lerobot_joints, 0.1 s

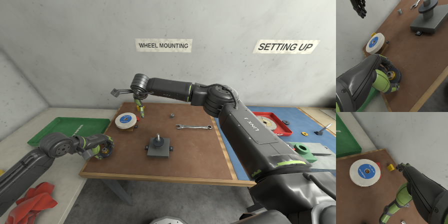R joints 92 12 -89 71 -119 71 -122, 625 4 1034, -1 0 -100, 99 11 -1, 96, tips 15 -34 108, 21 127 109, 4 128 110, -13 128 107, -30 122 88. L joints 38 51 -42 112 59 -67 7, 477 200 918, 0 1 -100, -80 60 1, 47, tips 15 -15 124, 21 -77 125, 4 -78 125, -13 -71 121, -27 -73 110. Torso joints 452. Base. Head -15 40. Camera 107 -20 1431, 74 -20 -64, -26 -97 0
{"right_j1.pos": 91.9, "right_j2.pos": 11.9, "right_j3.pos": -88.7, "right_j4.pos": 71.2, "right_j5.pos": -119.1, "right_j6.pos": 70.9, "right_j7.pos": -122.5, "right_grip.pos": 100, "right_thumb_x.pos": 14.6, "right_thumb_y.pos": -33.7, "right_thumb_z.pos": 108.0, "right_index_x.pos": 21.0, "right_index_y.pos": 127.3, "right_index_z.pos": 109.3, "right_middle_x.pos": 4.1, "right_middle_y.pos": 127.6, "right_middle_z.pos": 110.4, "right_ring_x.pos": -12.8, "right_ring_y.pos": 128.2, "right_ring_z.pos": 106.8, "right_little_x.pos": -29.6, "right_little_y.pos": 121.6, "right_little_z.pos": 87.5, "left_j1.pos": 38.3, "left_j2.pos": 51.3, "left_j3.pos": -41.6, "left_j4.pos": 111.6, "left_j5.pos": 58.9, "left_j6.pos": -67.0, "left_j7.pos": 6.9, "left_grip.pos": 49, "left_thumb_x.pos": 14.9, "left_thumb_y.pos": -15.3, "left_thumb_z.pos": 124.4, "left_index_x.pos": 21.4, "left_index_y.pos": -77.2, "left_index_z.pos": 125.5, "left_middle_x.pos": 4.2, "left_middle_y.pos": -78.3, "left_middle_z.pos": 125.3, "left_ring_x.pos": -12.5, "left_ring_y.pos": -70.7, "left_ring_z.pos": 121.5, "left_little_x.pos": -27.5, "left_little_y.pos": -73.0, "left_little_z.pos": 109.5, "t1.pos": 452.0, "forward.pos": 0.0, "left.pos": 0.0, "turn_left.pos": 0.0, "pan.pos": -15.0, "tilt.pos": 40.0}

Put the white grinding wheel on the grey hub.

{"right_j1.pos": 90.6, "right_j2.pos": 2.9, "right_j3.pos": -88.8, "right_j4.pos": 59.8, "right_j5.pos": -118.1, "right_j6.pos": 66.8, "right_j7.pos": -127.7, "right_grip.pos": 100, "right_thumb_x.pos": 14.8, "right_thumb_y.pos": -33.6, "right_thumb_z.pos": 108.0, "right_index_x.pos": 21.0, "right_index_y.pos": 127.3, "right_index_z.pos": 109.2, "right_middle_x.pos": 4.1, "right_middle_y.pos": 127.6, "right_middle_z.pos": 110.3, "right_ring_x.pos": -12.7, "right_ring_y.pos": 128.3, "right_ring_z.pos": 106.7, "right_little_x.pos": -30.1, "right_little_y.pos": 123.3, "right_little_z.pos": 85.2, "left_j1.pos": 38.3, "left_j2.pos": 51.3, "left_j3.pos": -41.5, "left_j4.pos": 111.7, "left_j5.pos": 58.9, "left_j6.pos": -67.1, "left_j7.pos": 6.9, "left_grip.pos": 34, "left_thumb_x.pos": 15.7, "left_thumb_y.pos": -39.4, "left_thumb_z.pos": 119.4, "left_index_x.pos": 20.5, "left_index_y.pos": -66.4, "left_index_z.pos": 123.9, "left_middle_x.pos": 4.9, "left_middle_y.pos": -66.7, "left_middle_z.pos": 122.1, "left_ring_x.pos": -12.7, "left_ring_y.pos": -70.0, "left_ring_z.pos": 121.3, "left_little_x.pos": -27.5, "left_little_y.pos": -72.9, "left_little_z.pos": 109.5, "t1.pos": 452.0, "forward.pos": 0.0, "left.pos": 0.2, "turn_left.pos": 0.0, "pan.pos": -14.9, "tilt.pos": 40.0}
